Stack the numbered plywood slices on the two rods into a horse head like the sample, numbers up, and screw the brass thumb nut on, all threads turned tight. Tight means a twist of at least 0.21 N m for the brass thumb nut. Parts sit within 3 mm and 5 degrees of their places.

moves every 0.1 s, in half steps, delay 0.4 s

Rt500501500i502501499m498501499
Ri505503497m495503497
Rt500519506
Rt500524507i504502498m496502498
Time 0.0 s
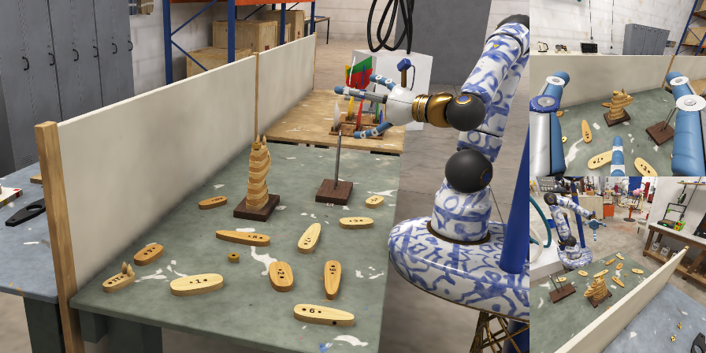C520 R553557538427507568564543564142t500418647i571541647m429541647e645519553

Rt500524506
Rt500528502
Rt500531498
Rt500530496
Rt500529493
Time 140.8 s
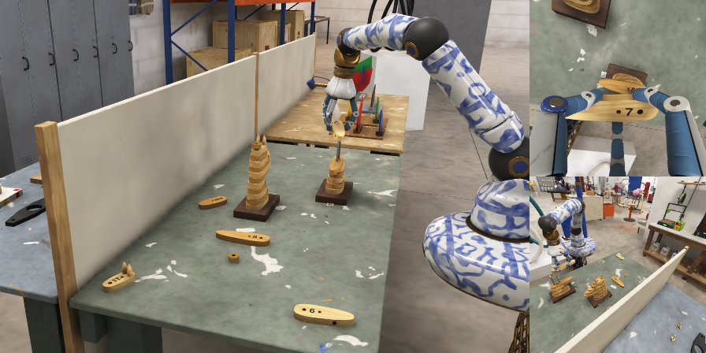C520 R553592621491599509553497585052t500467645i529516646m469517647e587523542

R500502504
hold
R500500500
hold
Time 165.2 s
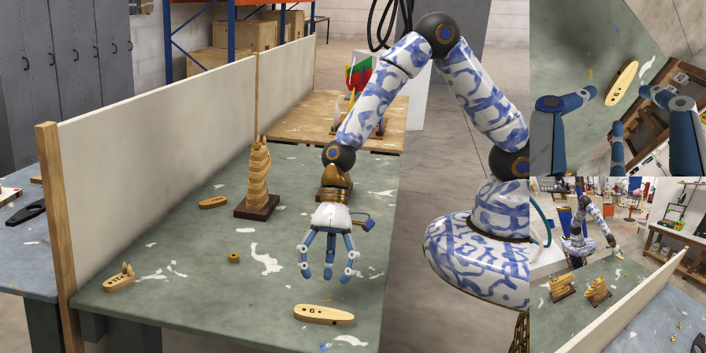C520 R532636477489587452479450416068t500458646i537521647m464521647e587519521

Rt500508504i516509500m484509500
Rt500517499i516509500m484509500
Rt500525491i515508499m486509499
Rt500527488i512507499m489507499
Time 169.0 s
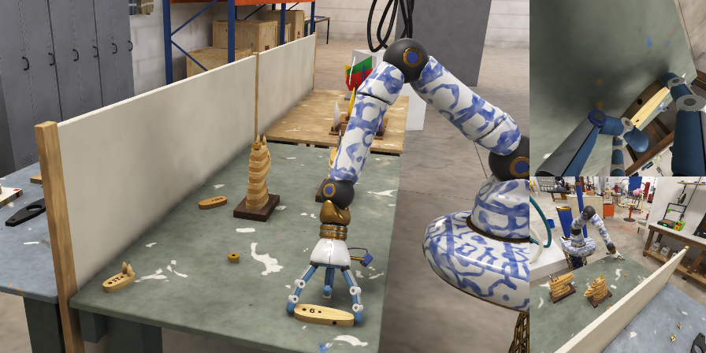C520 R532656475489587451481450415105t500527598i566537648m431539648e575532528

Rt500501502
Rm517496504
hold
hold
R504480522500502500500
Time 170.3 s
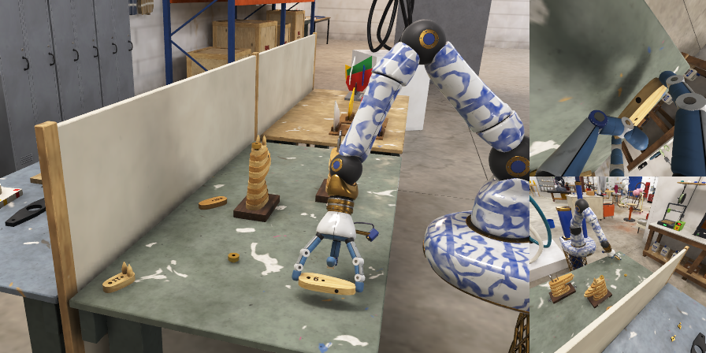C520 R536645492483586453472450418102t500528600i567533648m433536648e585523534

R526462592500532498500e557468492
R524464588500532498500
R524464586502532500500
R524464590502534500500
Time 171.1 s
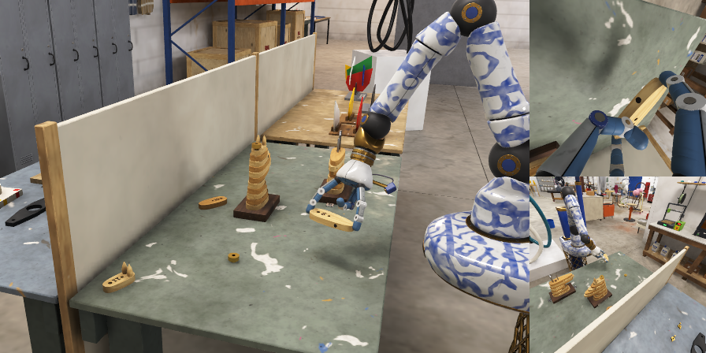C520 R547628532464586465439450439102t500528600i567533648m433536648e612507538

R522466584502536500500
R520466584500534500500
R520466586500534500500
R520468584500534500500
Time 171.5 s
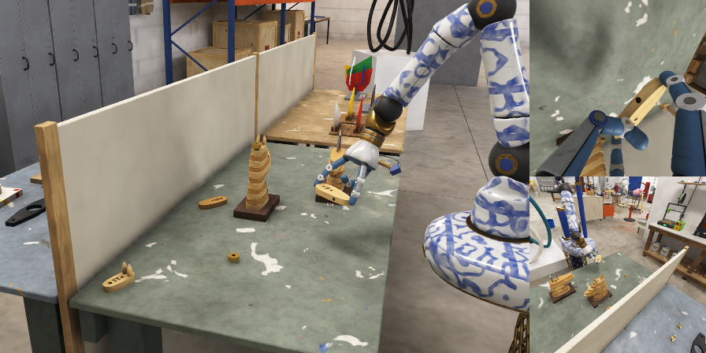C520 R552620552456586475425450457102t500528600i567533648m433536648e620504536

R520468586502534500500
R518468587502534498500
R518468587500532498500
R516468587500530500500
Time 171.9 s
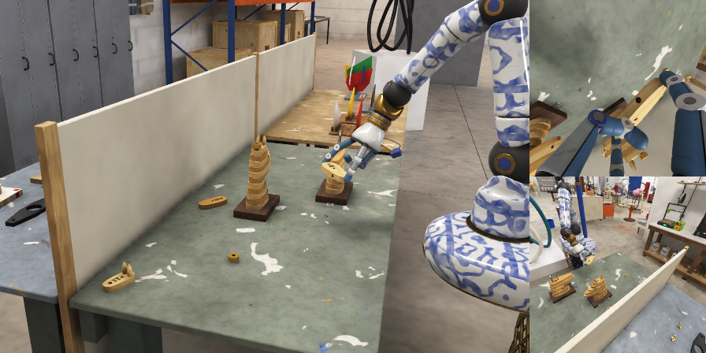C520 R556613569452586486417449476102t500528600i567533648m433536648e626503534

R516470589502528500500
R516472591502526500500
R514474591502524500500
R514476593502524500500
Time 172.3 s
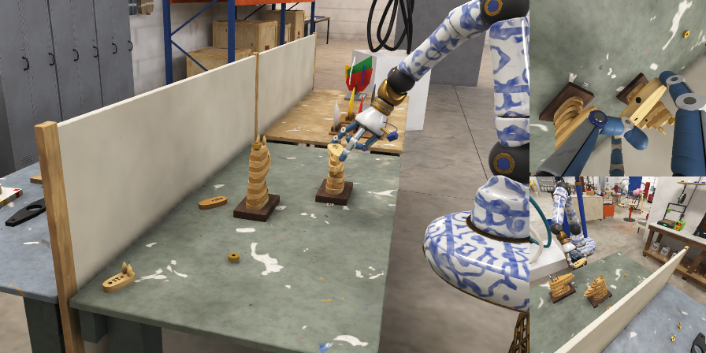C520 R561605591450587500413450500102t500528600i567533648m433536648e627503535

R514480591500520502500
R512492573500514502500
R510504549502508500500
R505504528502506500500
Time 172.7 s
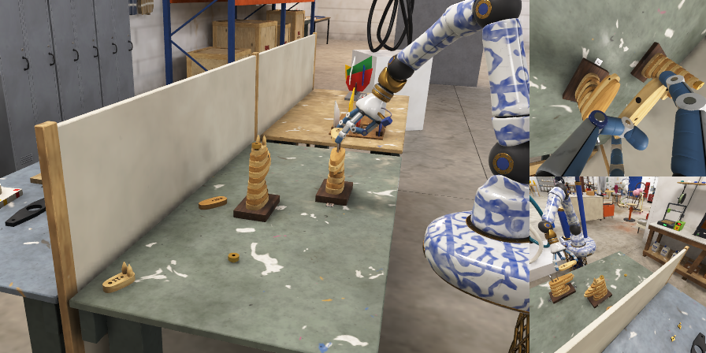C520 R564599611451587510415450517102t500528600i567533648m433536648e625504540

R502502514
R501500506
hold
hold
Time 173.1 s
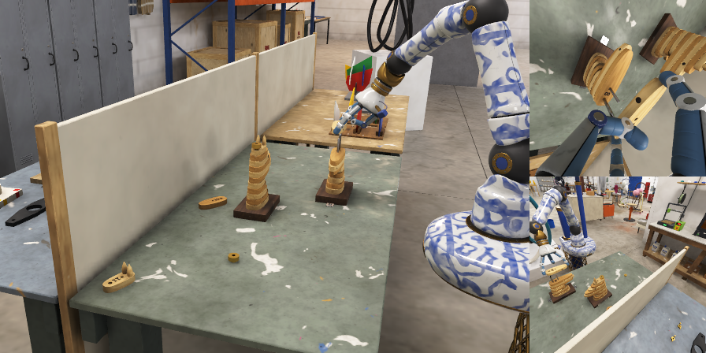C520 R567598626452587514417450525102t500528600i567533648m433536648e623507548

hold
R500500500
hold
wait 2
R502504500502500504500
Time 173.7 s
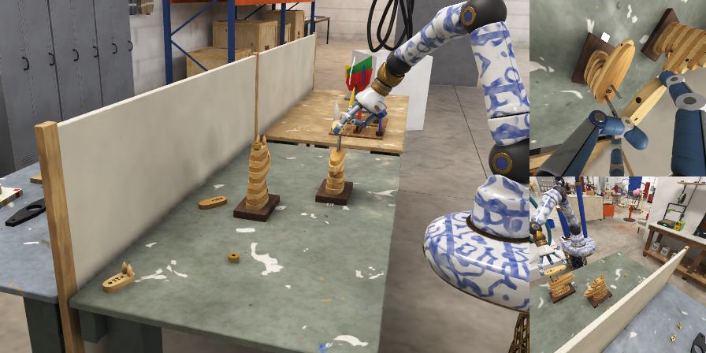C520 R567598627452587515417450526102t500528600i567533648m433536648e622508549

R504510500503500508500
R504510500503498506500
R502510500
R500510500500500502500
R500508500
R500508500
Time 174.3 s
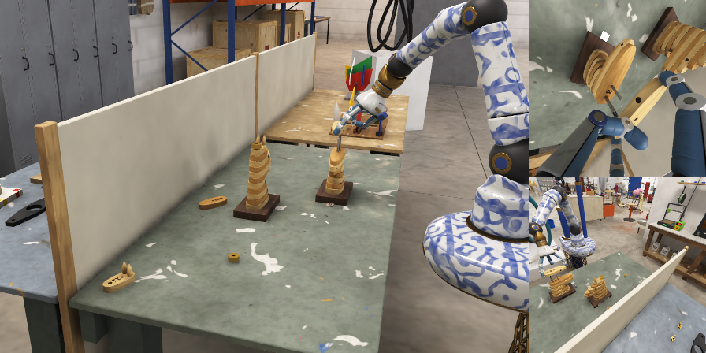C520 R567599627450585516419448525102t500528600i567533648m433536648e623508549

R500508500
R500508500
R502508500
R502510500
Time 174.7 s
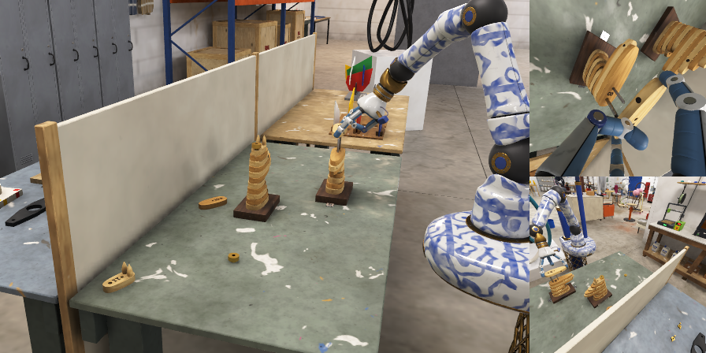C520 R567601627449584516419446524102t500528600i567533648m433536648e623508550

R500510500
R498510500
R500508500
R500506500
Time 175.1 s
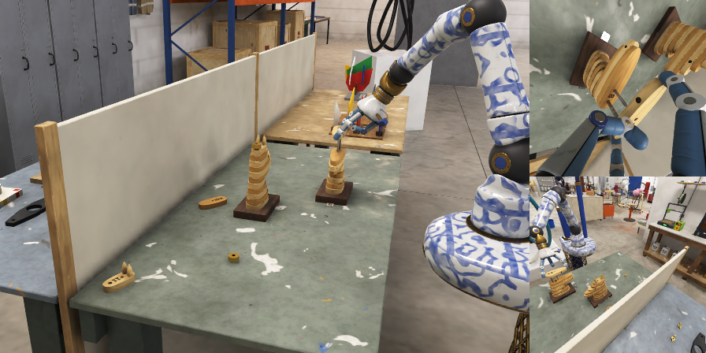C520 R567603627449584516419446524102t500528600i567533648m433536648e623509551

R498504500
hold
R500500498
hold
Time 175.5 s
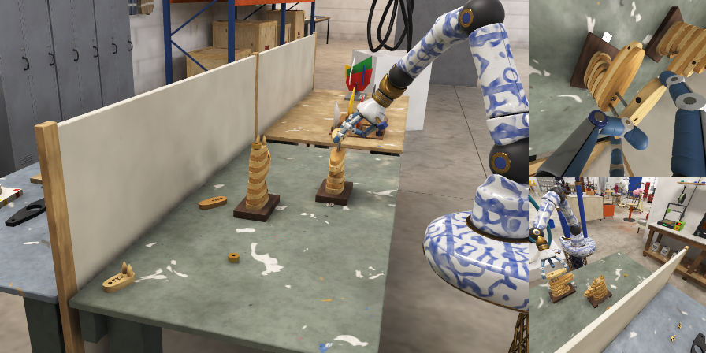C520 R567606627449584516419446524102t500528600i567533648m433536648e623509552

R502500500
hold
R500500502
hold
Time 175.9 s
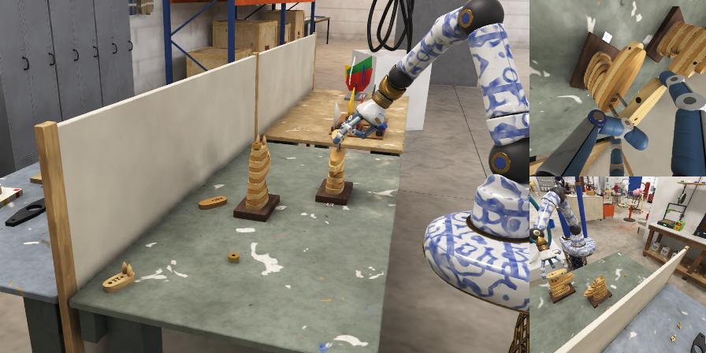C520 R567606627449584516419446524102t500528600i567533648m433535648e622509552

R500502500
R500506500
R500508500
R500508500
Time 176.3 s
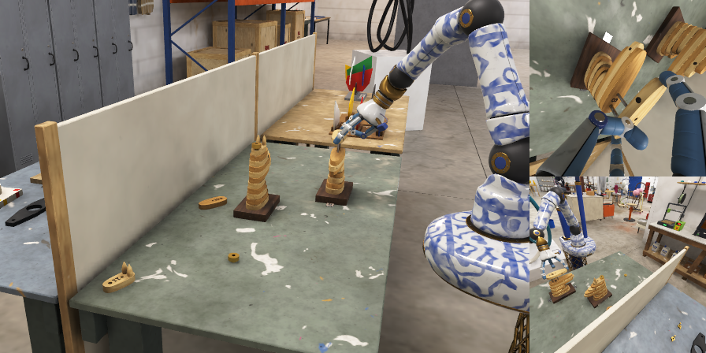C520 R567607627449584516419446524102t500528600i567533648m433535648e622510553

hold
hold
hold
R500520500
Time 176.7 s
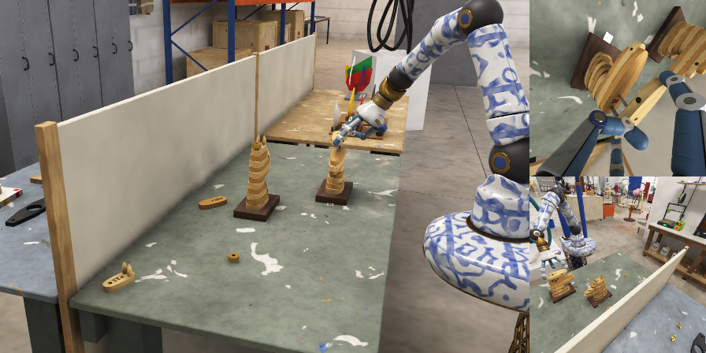C520 R567607627449584516419446524102t500528600i567533648m433535648e622510553

R500538500
R500542500
R502536498
R500522500
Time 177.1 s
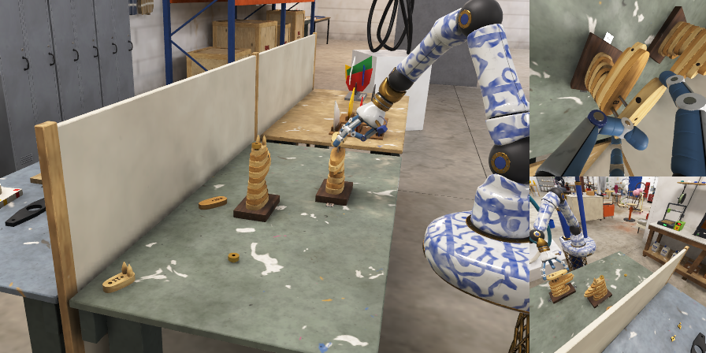C520 R567609627449584516419446524102t500528600i567533648m433535648e622510553

R500506500
hold
hold
Rt500499497i504502499m496502499
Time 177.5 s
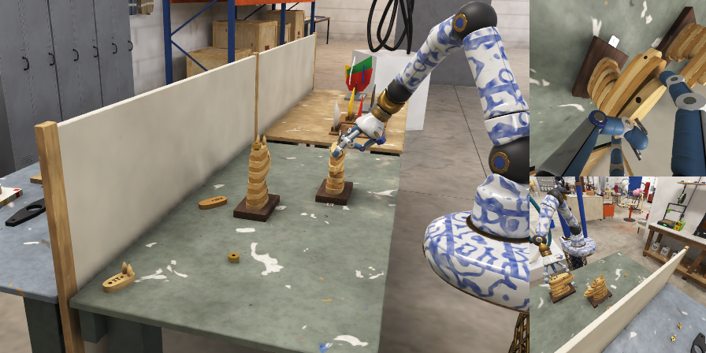C520 R567617627449584516419446524102t500528600i567533648m434535648e621513558

Rt500499498i508505497m492505497
Ri510506496m490506496
Ri509506496m490506495
Ri506506497m493506496
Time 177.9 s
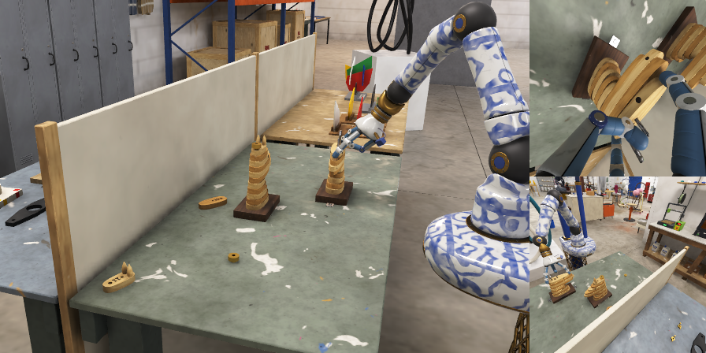C520 R567618627449584516419446524102t500528600i567533648m433535648e621513558

Rt500500501i503506498m497504498
Rt500501501
Rt500501502i500503500m501501500
hold
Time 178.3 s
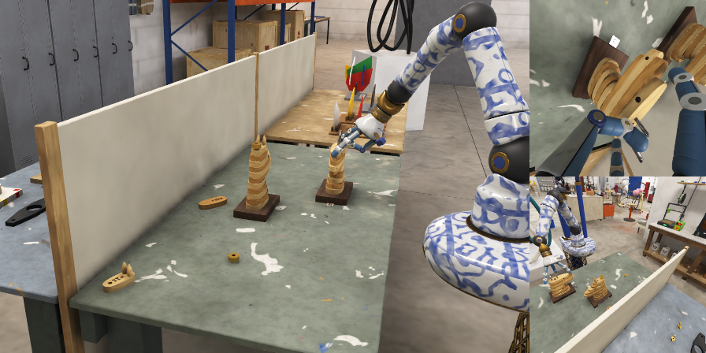C520 R567618627449584516419446524118t500527598i577539644m423542644e621513558

Rt500501502
Rt500500502i499500500
Rt500500501
R504498500t500499498
R517482494t500499497
R533464488
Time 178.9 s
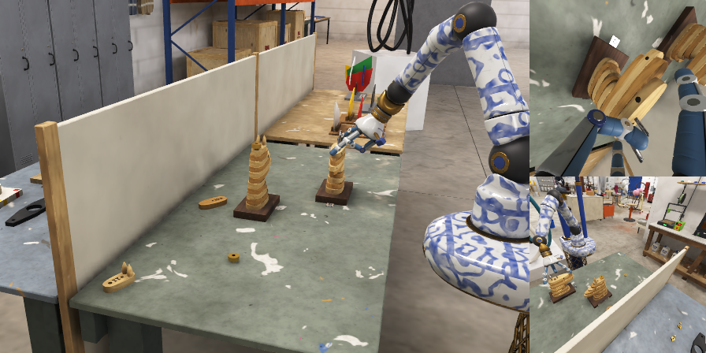C520 R567618627449584516419446524123t500528600i579545643m422545643e621513558

R542442483
R546422481
R540412479
R528412483t500501501
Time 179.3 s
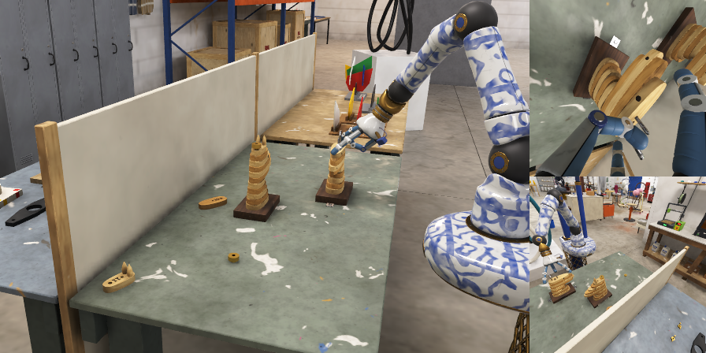C520 R568617627449584516419446524122t500528600i578545643m422545643e622512557

R517426486
R509446491t500501502
R504472496
R502490500
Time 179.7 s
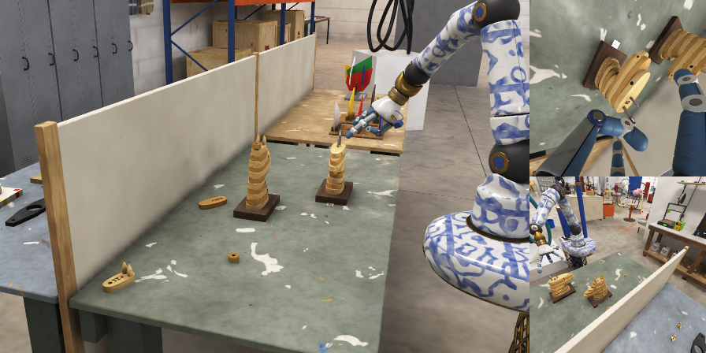C520 R578600622448584517419446524122t500527598i578545643m422545643e629505545

Rt500499498
hold
Rt500499498
B504501500
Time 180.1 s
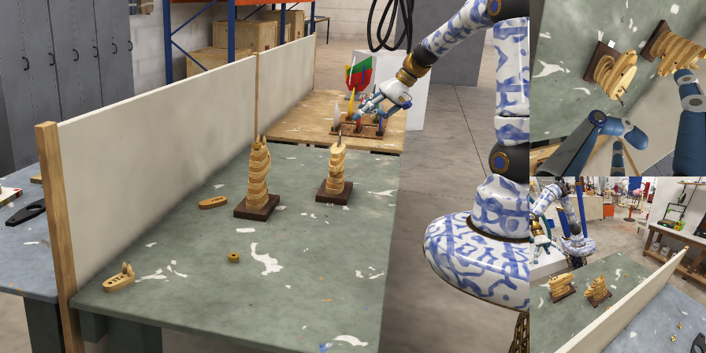C520 R581588620449584516419446524123t500528600i578545643m422545643e632503538

B512502500
B520503500
R496502500500500498500t500500501 B527504500
B533505500
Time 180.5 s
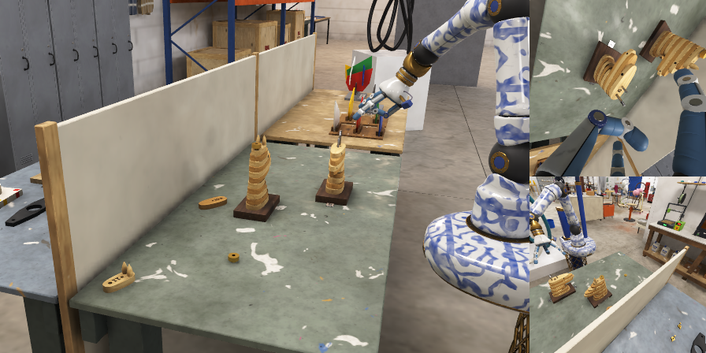C520 R581588620449584516419446524122t500527598i578545643m422545643e632503538

Rt500501502 B537506500
B541506500
R500498500t500501502 B543507500
B543507500
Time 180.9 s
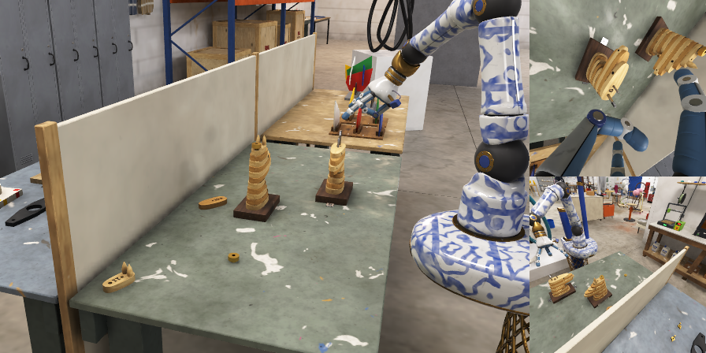C520 R573588621449584516419446524122t500527598i578545643m422545643e624503539

Rt500499498 B542507500
B539506500
B534505500
B528504500
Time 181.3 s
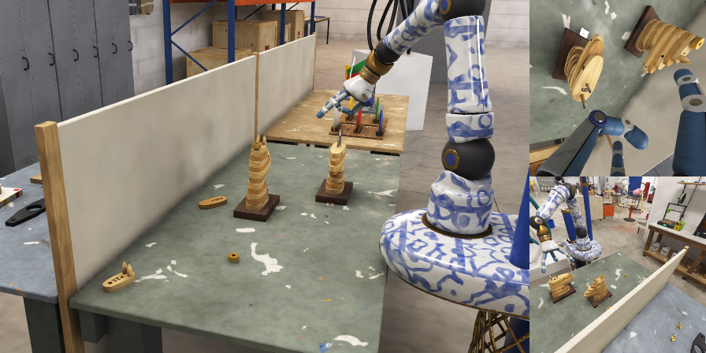C520 R553588624449585516419447524123t500528601i578545643m422545643e606503541

B521503500
B514502500
hold
Rt500501501
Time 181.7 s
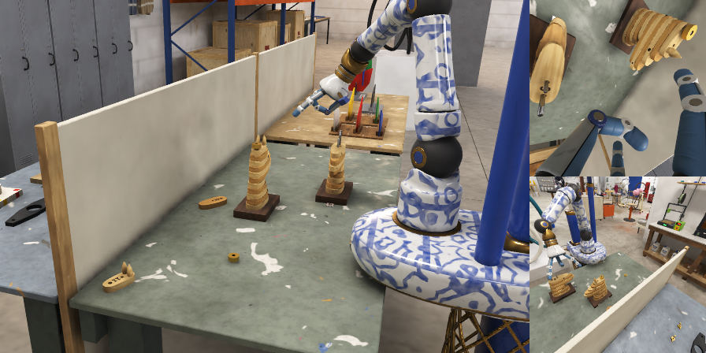C520 R536588626449585516419447524122t500527599i578545643m422545643e589503544

Rt500501502
Rt500501502
Rt500501502
Rt500500501
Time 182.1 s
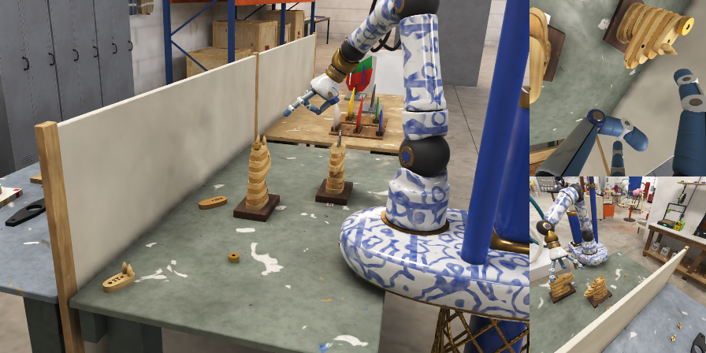C520 R531588627449585516419447524122t500527599i578545643m422545643e582503545

Rt500499498
hold
Rt500499497
hold
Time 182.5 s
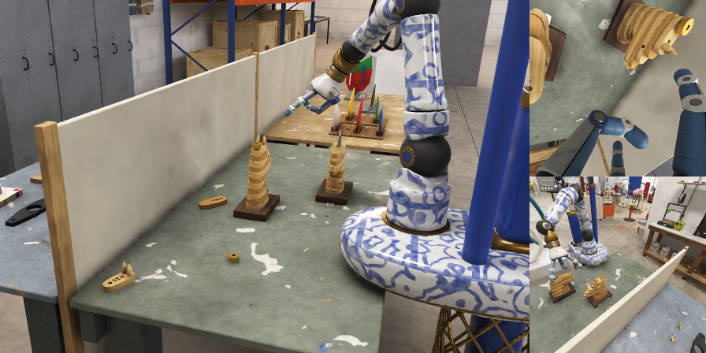C520 R532588627449585516419447524123t500528601i578545643m422545643e583503545

R498500502t500493512i483490505m517490505
R477500511t500464539i466480505m534480505
R450498524502498498500t500432546i469482504
R428498536506494497500t500439533i477487499m523487499
R412498542510492499500t500464512i490494498
R406498543514492500500t500484502
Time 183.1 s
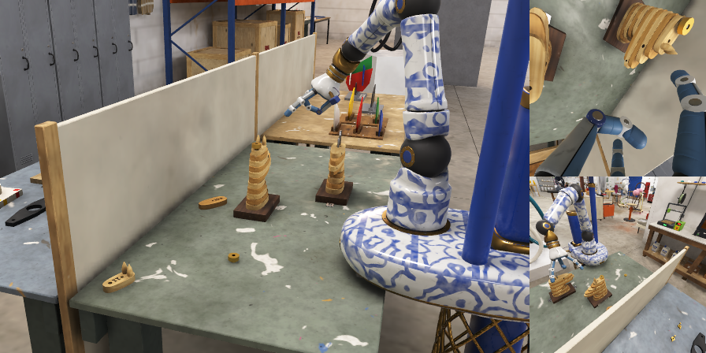C520 R531588627449585516419447524107t500524605i570540646m430540646e583503545

R406498543516492502500
R406502545514492500500t500494500
R406508545510492497500t500497500
R404518541505490491500
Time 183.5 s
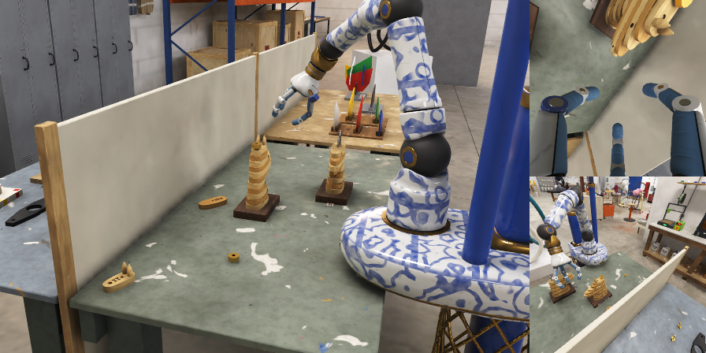C520 R514588636450585518417447518074t500461647i541524647m459524647e576506552

R406528539502490486500
R411544532502490484500
R418560525500490484500
R428572506500490484500
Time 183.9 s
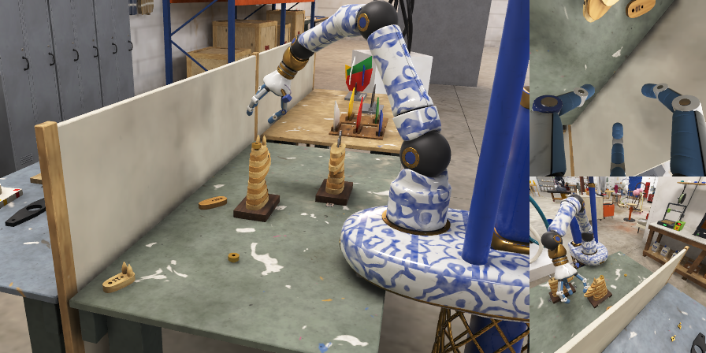C520 R496588644450584521415447509077t500454647i541523646m459523647e565514562

R440580487500490484500
R453574457500490482500
R465566436496490478500
R475556420491490475500
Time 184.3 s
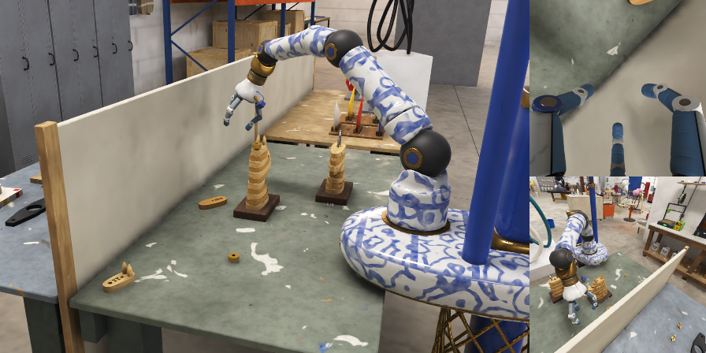C520 R475600651461590517408460501077t500454647i541523646m460523647e548531573

R484550415489490473500
R490544409487492471500
R493544406487492471500
R496546408489492477500
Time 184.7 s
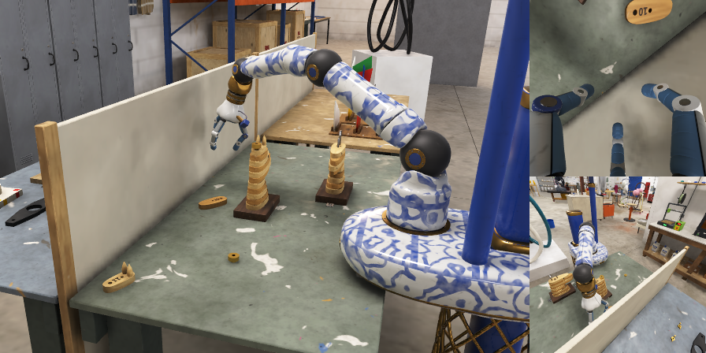C520 R466616640474596512403475494077t500454647i541523646m460523647e536544573

R496550414494494483500
R497544434
R500536460
R502524480498500498500
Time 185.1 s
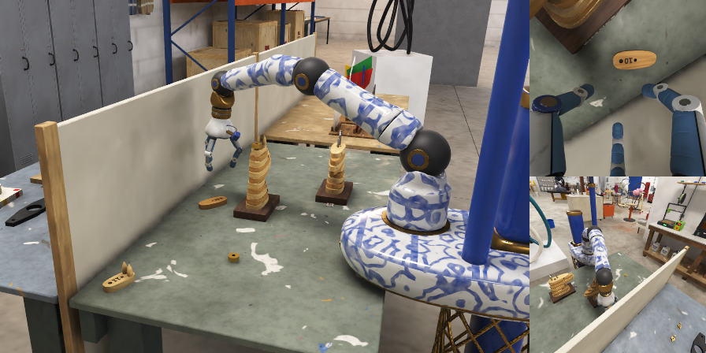C520 R464627620494600502401494489077t500454647i541523646m460523647e528548567

R499514490
hold
hold
hold
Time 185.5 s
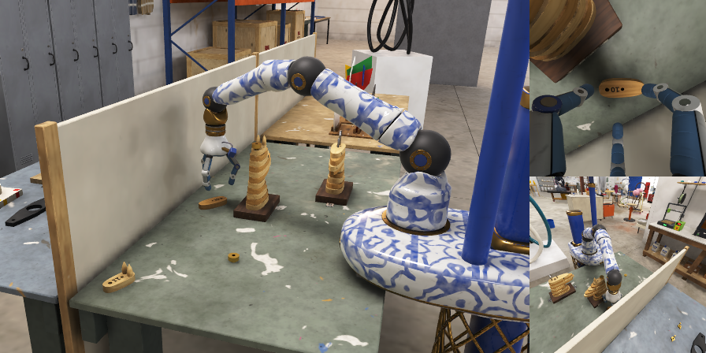C520 R464636607500600500401500488077t500454647i541523646m460523647e524547560

R500500500
hold
hold
hold
R502526498502498502500t500505500i496498500m504497500e491506493
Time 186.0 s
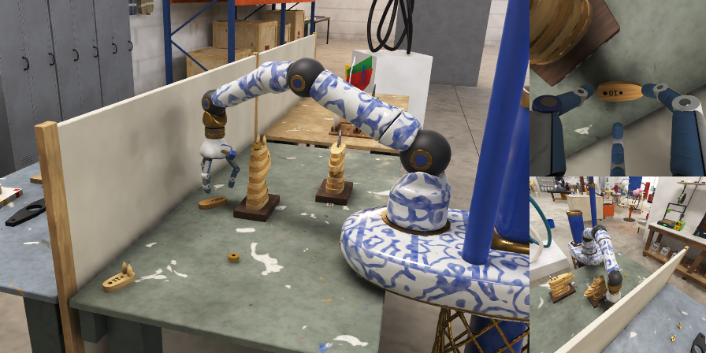C520 R463637607500600500401500488077t500454647i541523646m460523647e524548559

R501552494
R500556496t500505500i496498500m504498500
R498548498500498502500t500503499i496498499m504498499
R500532498t500509498i489494498m511494498
R500516498t500502500i498499500m502499500
R500506500t500498501i501501501m498501501
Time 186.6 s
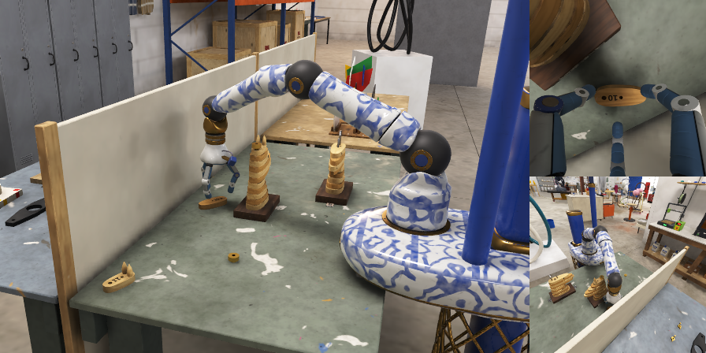C520 R463643606500600500401500487071t500457647i538522646m462522647e523549559

hold
R500500500
Rt500499500
hold
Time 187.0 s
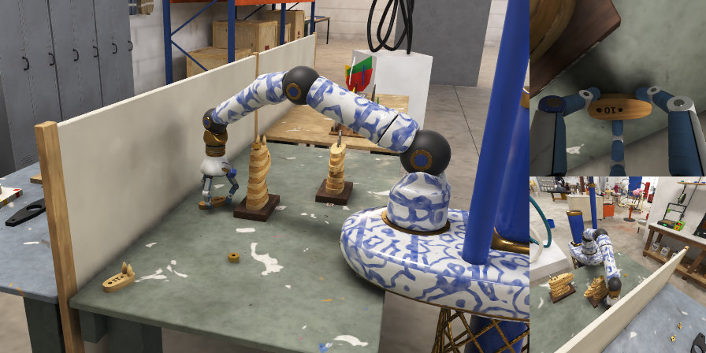C520 R463650606499600501401499486056t500464646i531518645m469518646e521553559

hold
Rt500509500i493496500m509495500
hold
Ri494496500
Ri496498500m505497500
Rt500504499i495497500m508495499
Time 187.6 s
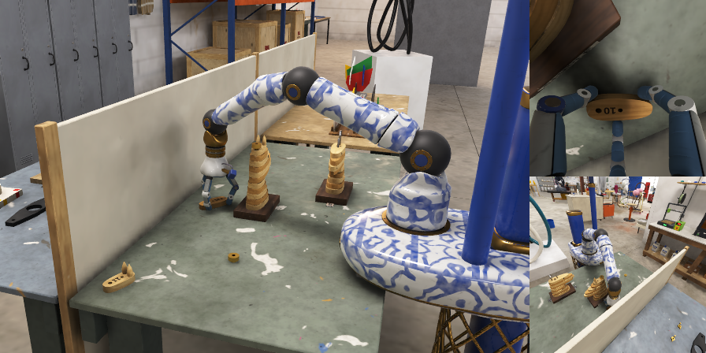C520 R463651606499600501401499486065t500459647i535520647m465520647e521553559

Rt500505498i493497499m511493497
Rt500507498i492497499m513492496
Rt500507497i492499498m514491495
Rt500508498i492500498
Ri492502497m514490495
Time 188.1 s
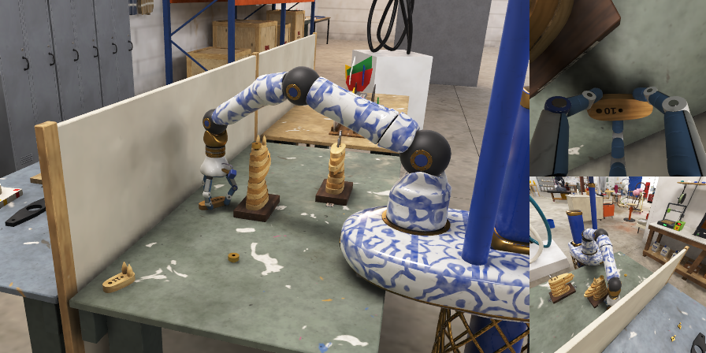C520 R463651606499600501401499486051t500467647i529516647m471517648e521553559

hold
hold
R498470504
R495438511
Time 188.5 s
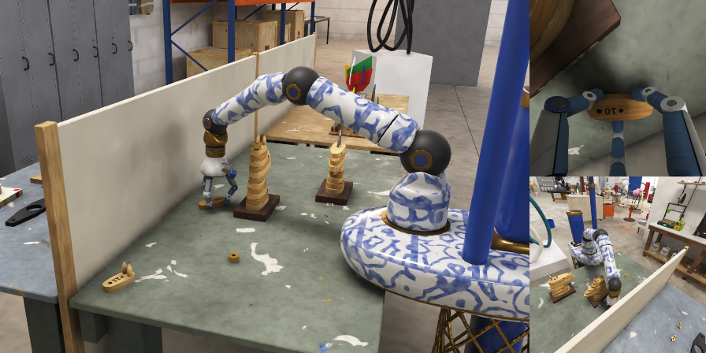C520 R463651606499600501401499486048t500468646i528514647m471517648e521553559

R492414517
R489404523
R487400528502498502500
R487400530505496506500
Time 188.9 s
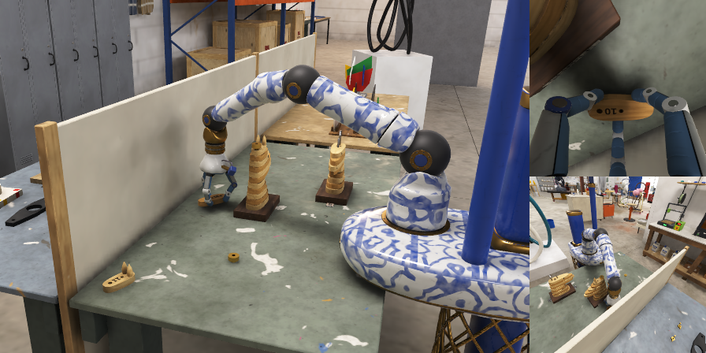C520 R463646606499600501401499486048t500468646i527515646m471517648e522552559

R489402527514492519500
R493408529526488533500
R507410527535484540500
R523414528536480536500
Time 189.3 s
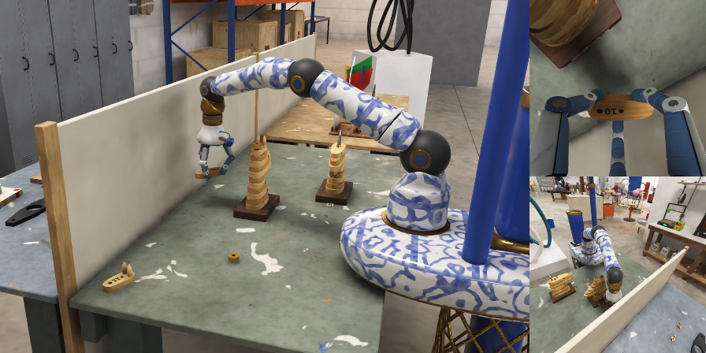C520 R460625612497600502401498485048t500468646i527515646m471517648e524548561

R544420531529478521500
R564428533521478504500
R580448531515478492500
R592462528513478487500
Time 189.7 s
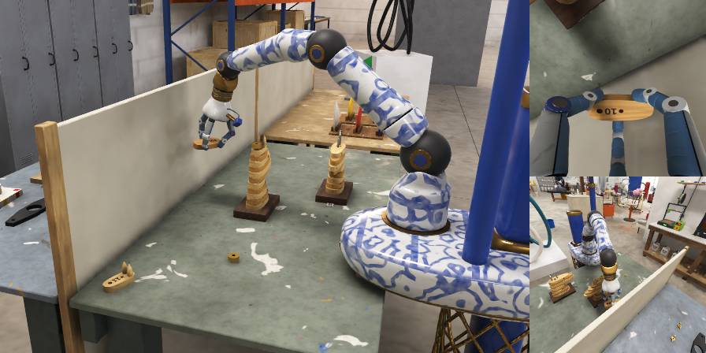C520 R459607618476596517405481475048t500468646i527516646m471517648e535530556

R597476523508480483500
R599486521502480478500
R597494521484480466500
R593496522469482457500e483528546
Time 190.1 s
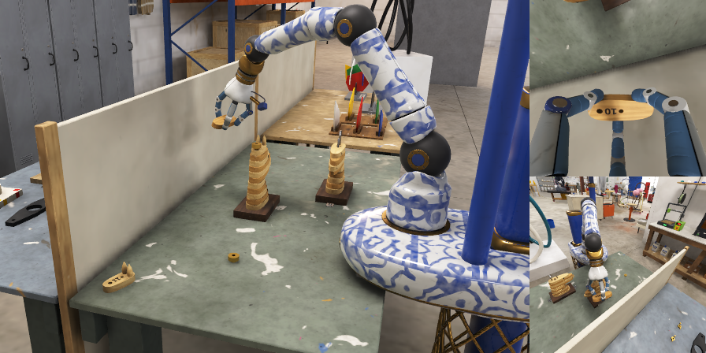C520 R474591626466590529413482453048t500468646i527515646m471517648e550516552

R591502522465484460500
R595504518468486467500
R604504514480490480500
R606506510491496493500
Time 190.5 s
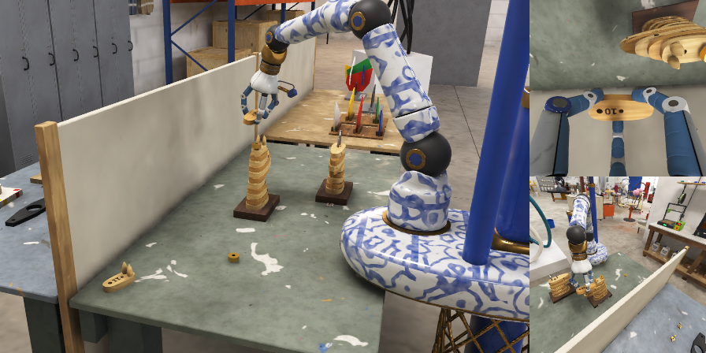C520 R497588630481596520420496440048t500468646i527516646m471517648e558512554

R607504506
R607502506
R607498504
R606494498
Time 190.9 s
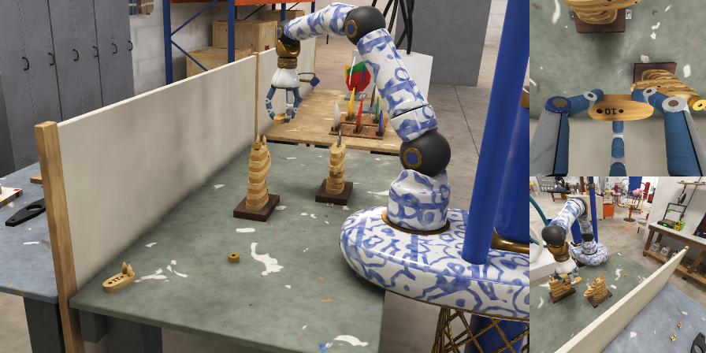C520 R519589633499600501425500434048t500468646i527516646m471517648e558517563

R603492488
R595494481
R566510482
R537526490
